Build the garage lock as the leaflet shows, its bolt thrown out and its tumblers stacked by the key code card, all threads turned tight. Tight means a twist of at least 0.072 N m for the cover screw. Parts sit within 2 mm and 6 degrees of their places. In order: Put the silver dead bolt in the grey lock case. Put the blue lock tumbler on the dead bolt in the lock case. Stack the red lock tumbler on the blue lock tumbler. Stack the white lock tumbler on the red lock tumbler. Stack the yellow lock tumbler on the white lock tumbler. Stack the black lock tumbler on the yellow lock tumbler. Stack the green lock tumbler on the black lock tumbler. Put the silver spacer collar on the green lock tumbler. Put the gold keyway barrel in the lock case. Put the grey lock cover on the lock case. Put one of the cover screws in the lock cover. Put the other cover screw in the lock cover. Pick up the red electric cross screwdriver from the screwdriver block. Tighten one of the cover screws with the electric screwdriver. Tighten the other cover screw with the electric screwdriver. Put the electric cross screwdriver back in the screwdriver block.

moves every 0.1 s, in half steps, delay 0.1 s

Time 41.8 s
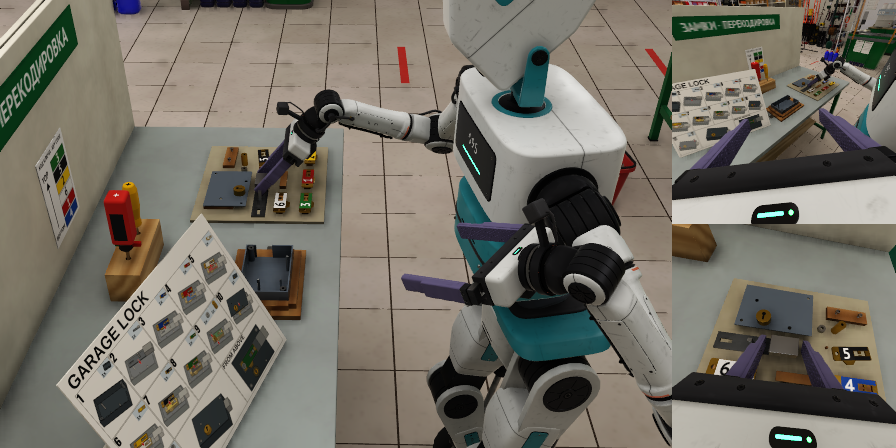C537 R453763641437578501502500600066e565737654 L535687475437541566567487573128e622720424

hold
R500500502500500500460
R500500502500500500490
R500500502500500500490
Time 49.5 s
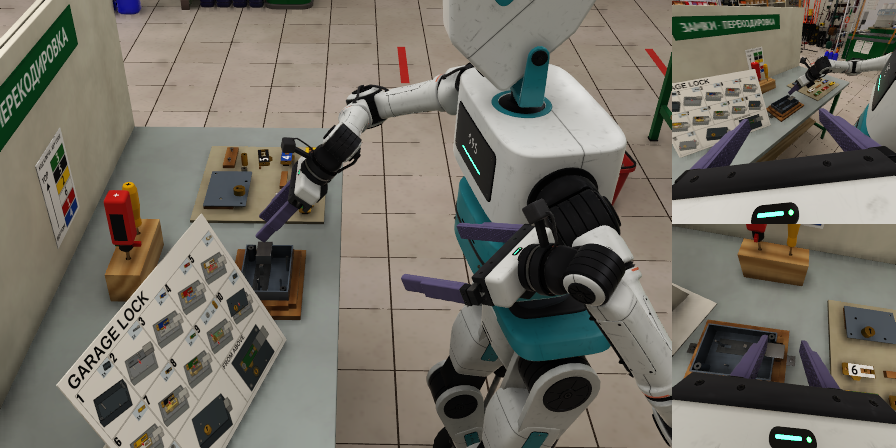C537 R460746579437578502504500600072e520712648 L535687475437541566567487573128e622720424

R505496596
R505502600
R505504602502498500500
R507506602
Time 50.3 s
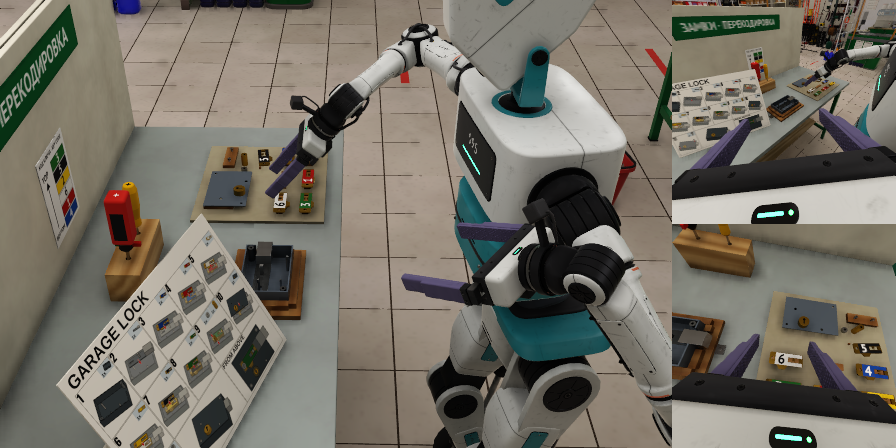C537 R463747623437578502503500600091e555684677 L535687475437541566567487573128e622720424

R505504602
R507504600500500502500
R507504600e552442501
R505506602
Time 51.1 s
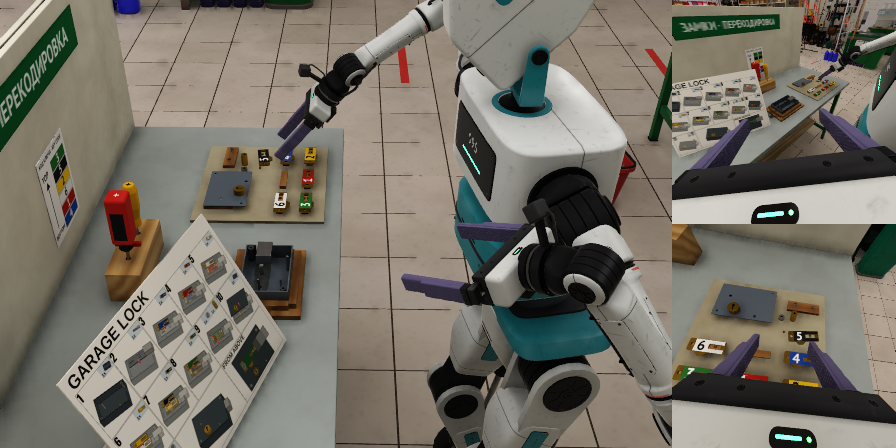C537 R466751666436577502503500600091e573661678 L535687475437541566567487573128e622720424

R502518546
R501512526502500500500
R501506512
hold
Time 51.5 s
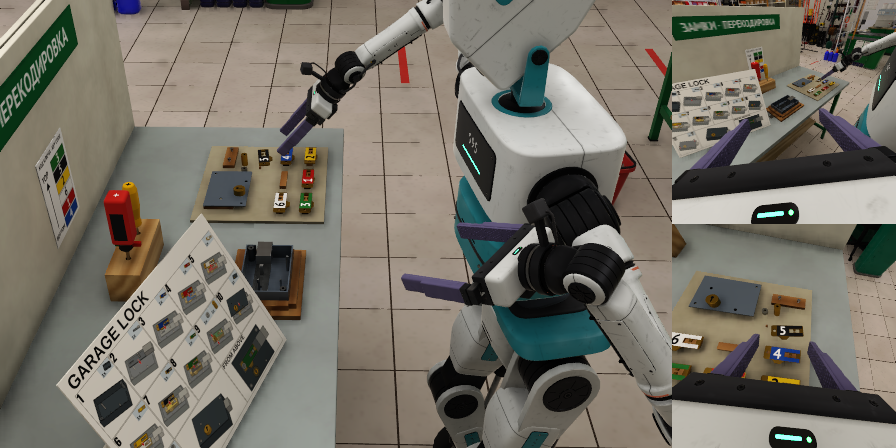C537 R466753673436577502503500600091e572661678 L535687475437541566567487573128e622720424

hold
hold
R500510500
R502522498
R502530498
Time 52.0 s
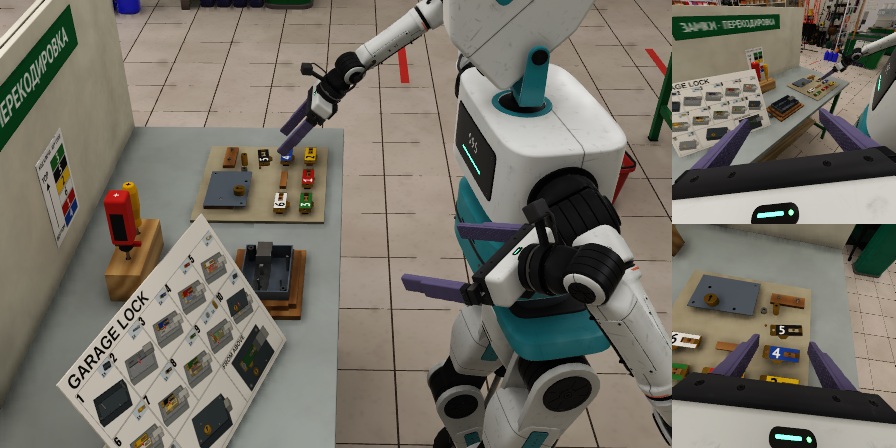C537 R466755673436577502503499600091e571662678 L535687475437541566567487573128e622720424

R500532500
R500524502
R500516500
hold
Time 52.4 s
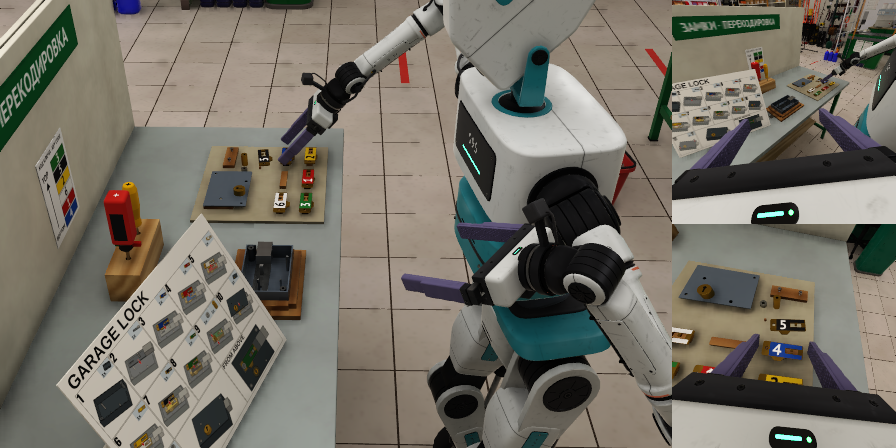C537 R466761674436577502503499600091e570665678 L535687475437541566567487573128e622720424

R500502500
hold
R502500500500500500460
R500500500500500500460
R500500500500500500460
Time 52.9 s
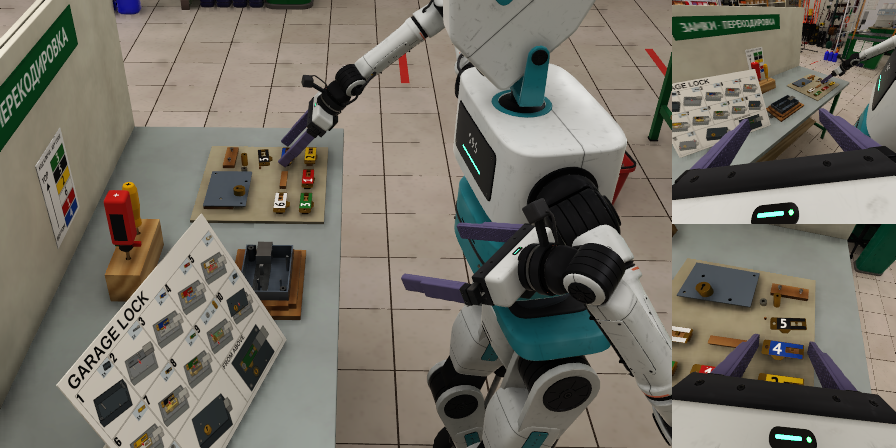C537 R466761673436577502503499600089e570665678 L535687475437541566567487573128e622720424

hold
R500500500500500500460
R500500500500500500490
R500500500500500500490
R500500500500500500490
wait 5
R500492500
R500482496
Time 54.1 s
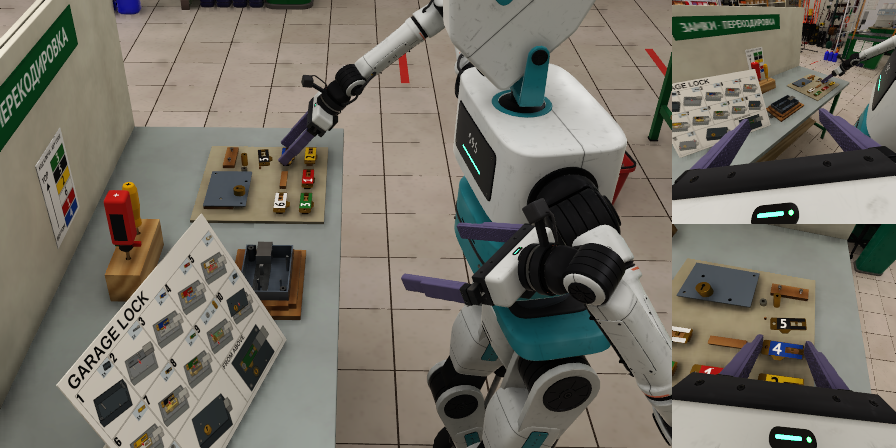C537 R466761673436577502503499600077e570665678 L535687475437541566567487573128e622720424

R499464484
R498452470
R497452450
R496462428
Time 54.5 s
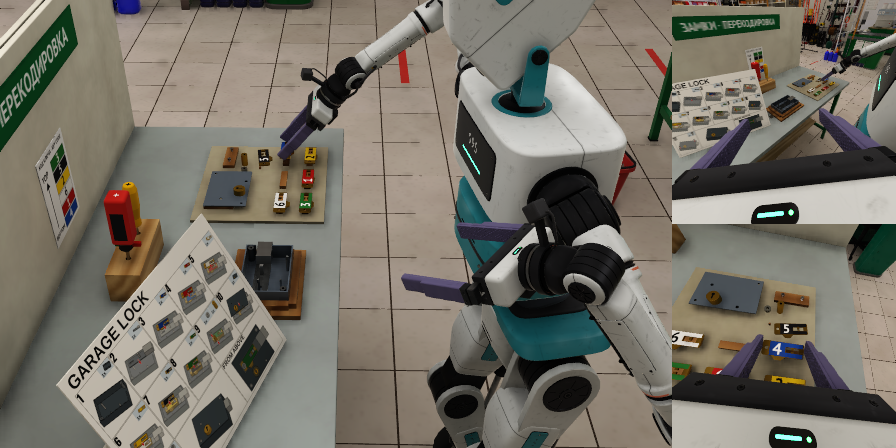C537 R466753669436577503503499600077e573662678 L535687475437541566567487573128e622720424

R495478410
R495492400
R493496396
R493500396
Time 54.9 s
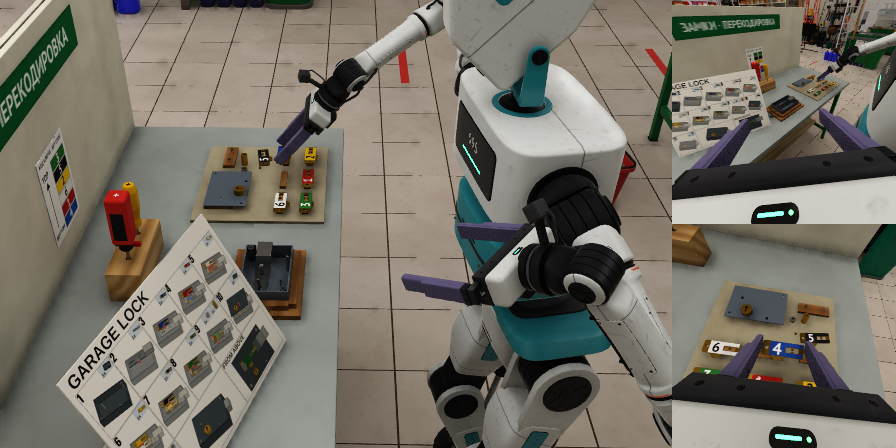C537 R465749648436577503503499600077e568669679 L535687475437541566567487573128e622720424

R493500396
R493500394
R493500394
R493500396
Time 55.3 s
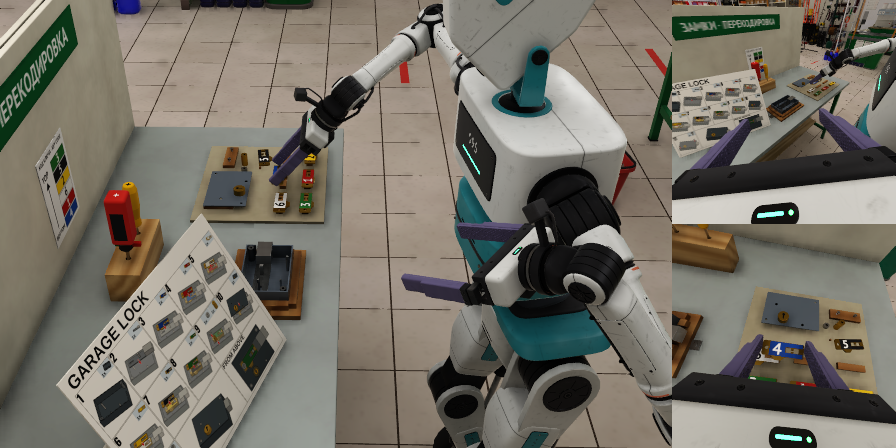C537 R463749622436577502503499600077e554685677 L535687475437541566567487573128e622720424

R493502396
R493500396
R493500396
R495502396
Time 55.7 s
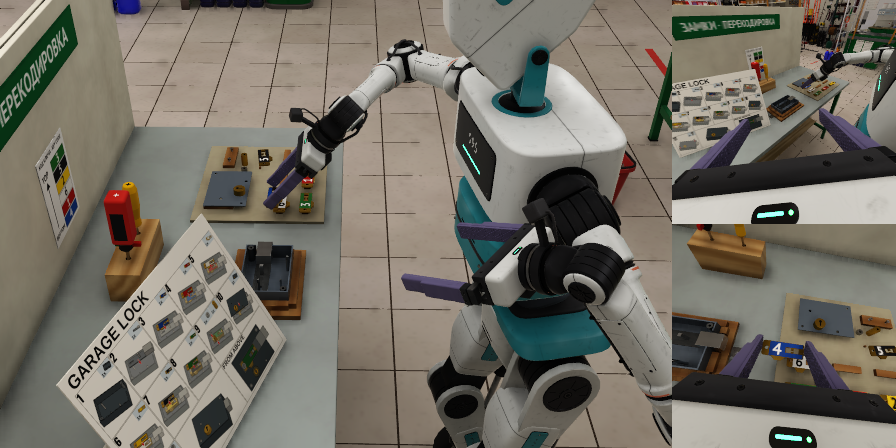C537 R461749602436577502503499600077e536704665 L535687475437541566567487573128e622720424

R495500394e422554416
R493500394
R493500394
R495500396e435506409
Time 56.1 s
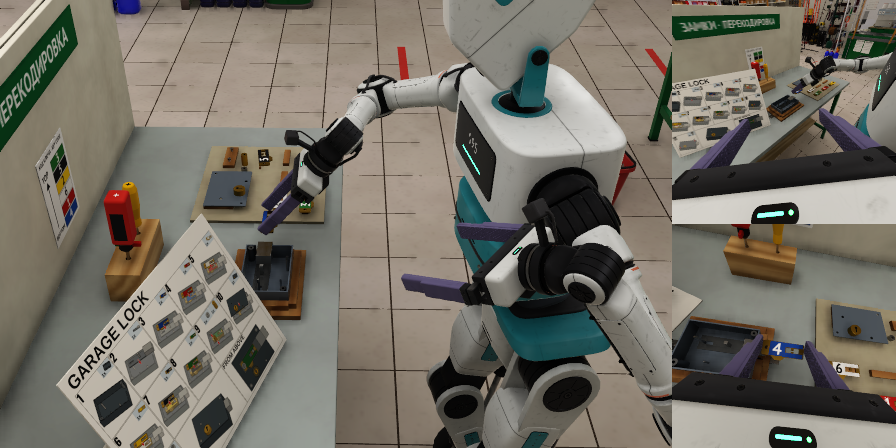C537 R460749578436577503503499600077e519714645 L535687475437541566567487573128e622720424

R495502398e432472414
R495502404e440458423
R496506420e453458434
R497508436e467464448
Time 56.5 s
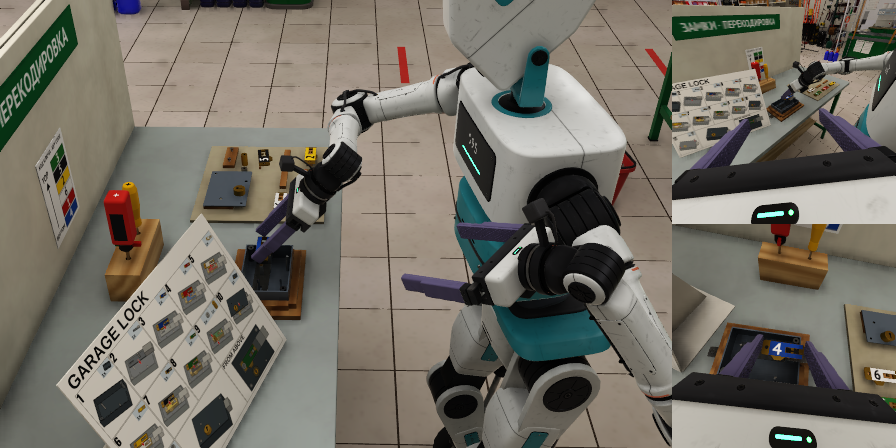C537 R458749557436577503503499600077e506707627 L535687475437541566567487573128e622720424

R498508458e480476465
R499504478e489484479
R500504492
hold
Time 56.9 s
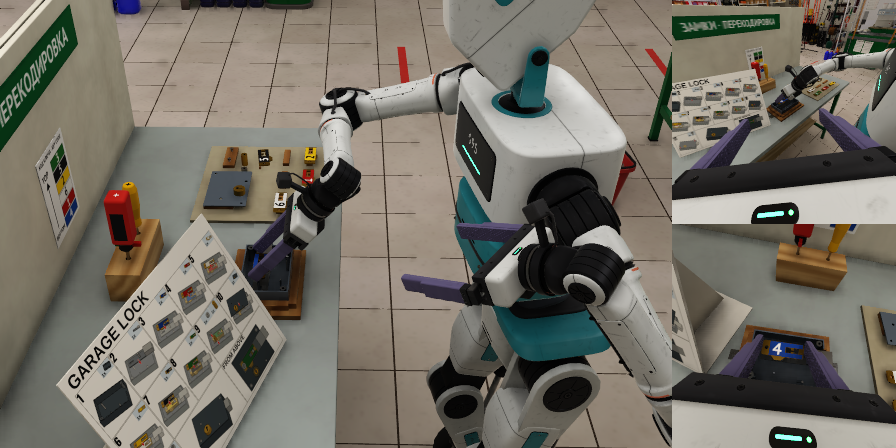C537 R458751549436577503503499600077e503703622 L535687475437541566567487573128e622720424

R502500500500498500500
hold
R500500500
R498504500
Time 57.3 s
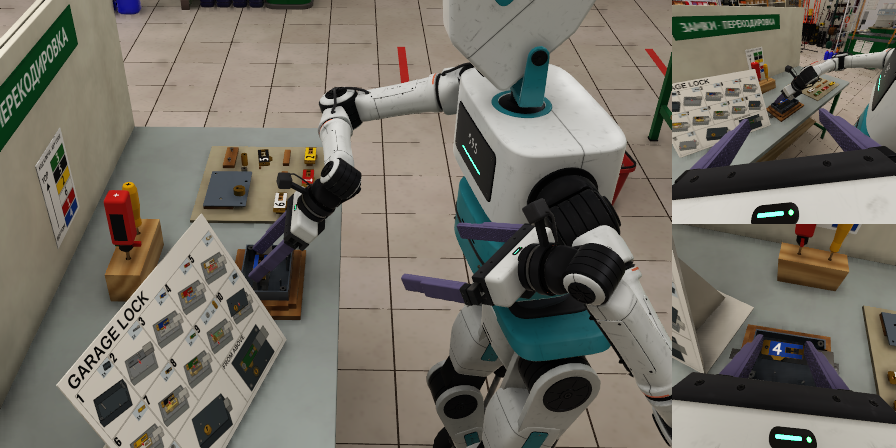C537 R458751549436577502502499600077e503703622 L535687475437541566567487573128e622720424

R498508500
R500510500
R500512500
R500512500
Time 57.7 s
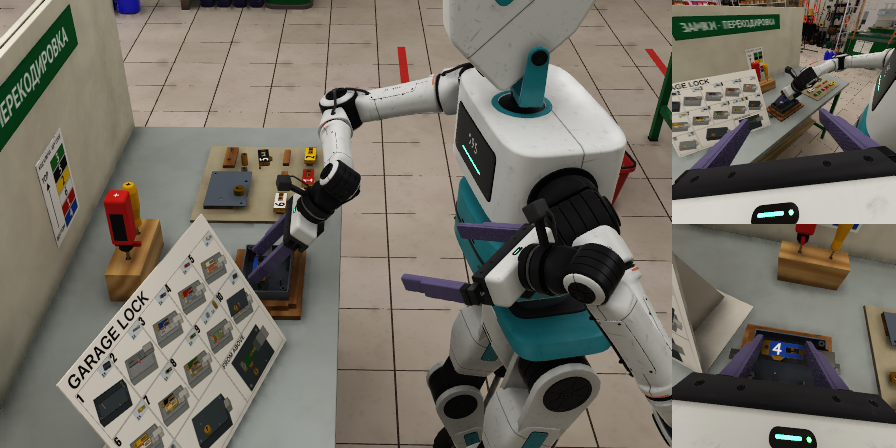C537 R458753549436577502502499600077e503704622 L535687475437541566567487573128e622720424

R500510500
R500510500
R500512500
R500512500
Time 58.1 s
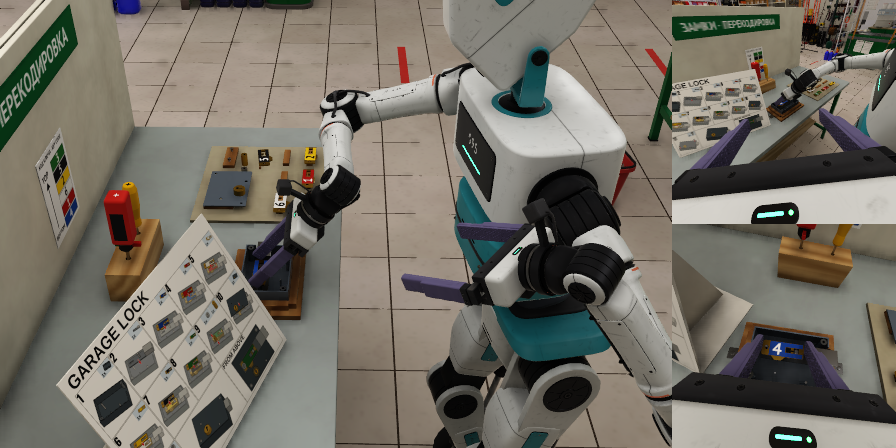C537 R458755549436577502502499600077e504706622 L535687475437541566567487573128e622720424

R500510500
R500510500
R500512500
R500512500
